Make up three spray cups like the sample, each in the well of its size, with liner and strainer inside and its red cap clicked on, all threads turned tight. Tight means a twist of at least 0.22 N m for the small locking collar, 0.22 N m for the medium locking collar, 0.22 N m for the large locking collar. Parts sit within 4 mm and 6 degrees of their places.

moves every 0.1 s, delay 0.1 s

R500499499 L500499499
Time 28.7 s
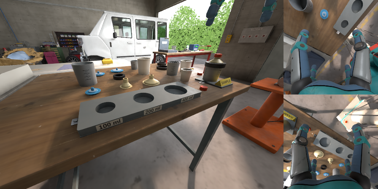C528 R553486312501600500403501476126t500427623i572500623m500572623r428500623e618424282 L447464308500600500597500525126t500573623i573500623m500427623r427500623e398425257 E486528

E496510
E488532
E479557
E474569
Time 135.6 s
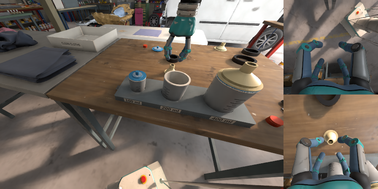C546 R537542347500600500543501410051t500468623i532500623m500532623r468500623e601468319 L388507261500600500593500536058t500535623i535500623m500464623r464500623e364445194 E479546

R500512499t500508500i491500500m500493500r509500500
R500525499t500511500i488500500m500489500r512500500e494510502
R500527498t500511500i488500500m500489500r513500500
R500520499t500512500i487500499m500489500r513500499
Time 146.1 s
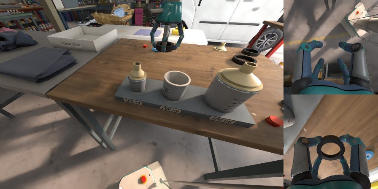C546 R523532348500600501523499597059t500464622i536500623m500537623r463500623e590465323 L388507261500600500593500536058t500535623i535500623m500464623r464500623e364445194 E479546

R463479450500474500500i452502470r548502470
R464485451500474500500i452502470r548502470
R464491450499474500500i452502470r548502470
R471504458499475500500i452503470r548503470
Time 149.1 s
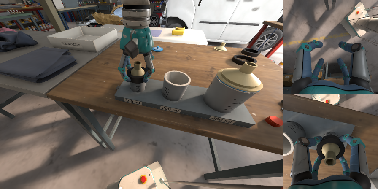C546 R499542315500600500434500575059t500464622i536500623m500537623r463500623e569473326 L388507261500600500593500536058t500535623i535500623m500464623r464500623e364445194 E479546

Ri452504470r548505471
Ri452505470r548505471
Ri452505470r548505471
Ri452505470r548505471
Ri452505470r548505471
R501499501i452505470r548505471
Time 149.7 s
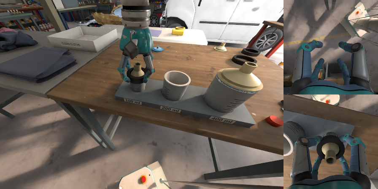C546 R499543315500600500434500575059t500464622i536500623m500537623r463500623e569473326 L388507261500600500593500536058t500535623i535500623m500464623r464500623e364445194 E479546

R501502501i452505470r548505471
R501506501i452505470r548505471
R501507501501515500500i452505470r548505471
R501507501500536500500t500530487i452505470r548505471
R501507501500549500500i452505470r548505471
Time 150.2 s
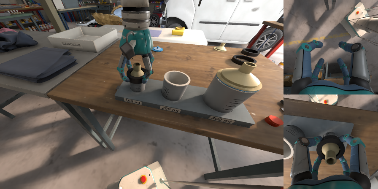C546 R499543316499600500446499584059t500464622i536500623m500537623r463500623e569474326 L388507261500600500593500536058t500535623i535500623m500464623r464500623e364445194 E479546

R502507501500554500500i452505471r548505471
R502507501500555500500t500533485m500452470
R502507501499555499500
R502507501499554499500
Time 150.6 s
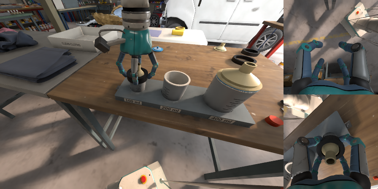C546 R499543316499600501520500598059t500464622i536500623m500536623r463500623e570477326 L388507261500600500593500536058t500535623i535500623m500464623r464500623e364445194 E479546

R502507501500554499500
R502506501500554499500
R502506501500554500500
R502506501500555500500
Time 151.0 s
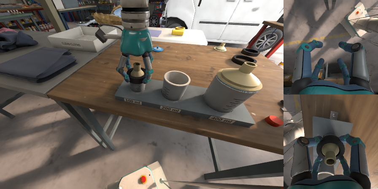C546 R499543316500600500583500556059t500464622i536500623m500537623r463500623e570480325 L388507261500600500593500536058t500535623i535500623m500464623r464500623e364445194 E479546

R502506501499554499500
R502506501499554499500
R502506500500554499500
R502506500500554499500
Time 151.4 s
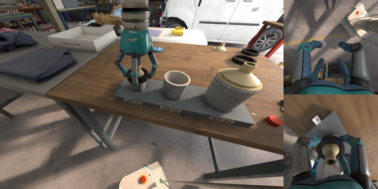C546 R499543316500600500598500481059t500464622i536500622m500537623r463500623e571484324 L388507261500600500593500536058t500535623i535500623m500464623r464500623e364445194 E479546

R502506501499554499500
R502506501499554500500
R502506500499554500500
R502506500499554499500
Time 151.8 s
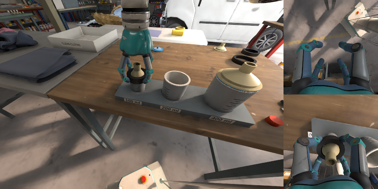C546 R499543316500600500556500417059t500464622i536500622m500537623r463500623e571488323 L388507261500600500593500536058t500535623i535500623m500464623r464500623e364445194 E479546

R501506501499555499500
R501506501500554499500
R502506501500554500500
R502506501499554500500
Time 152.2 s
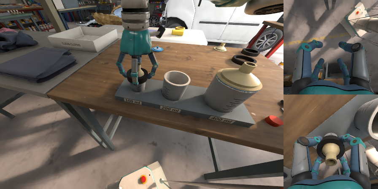C546 R499543316500600500481500402059t500464622i536500622m500537623r463500623e571493321 L388507261500600500593500536058t500535623i535500623m500464623r464500623e364445194 E479546

R502505501499553500500
R501505501500539500500
R501506501500518500500
hold
